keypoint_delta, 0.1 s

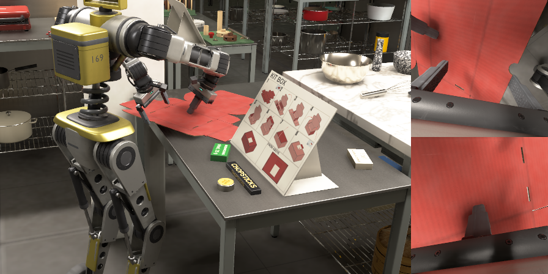R -45 765 2067, -50 86 -3, -70 -39 60, 0. L -175 731 1964, 30 88 36, -58 47 -67, 110. Base. Camera 1583, 1 39 92, 100 -2 0

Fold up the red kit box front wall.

R498512498503502499503502499 L501486499529489535500481504 B500500500
